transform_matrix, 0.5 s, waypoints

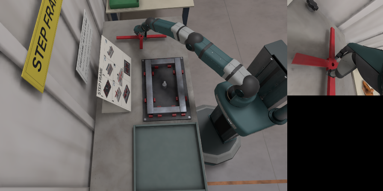R 378 -732 896, -17 -13 -98, 63 -77 0, 29, tips 16 16 125, 14 74 125, 6 45 63. Base. Camera 627 276 2040, -8 -42 -90, -94 33 -7
matrix: 0.756 0.633 -0.168 0.378 0.619 -0.774 -0.134 -0.732 -0.215 -0.003 -0.977 0.896; gripper: 0.029; thumb: 0.016 0.016 0.125; index: 0.014 0.074 0.125; middle: 0.006 0.045 0.063
base: 0.000 0.000 0.000

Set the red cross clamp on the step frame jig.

matrix: 0.756 0.633 -0.168 0.377 0.619 -0.774 -0.135 -0.731 -0.215 -0.002 -0.977 0.911; gripper: 0.013; thumb: 0.015 0.046 0.117; index: 0.018 0.045 0.116
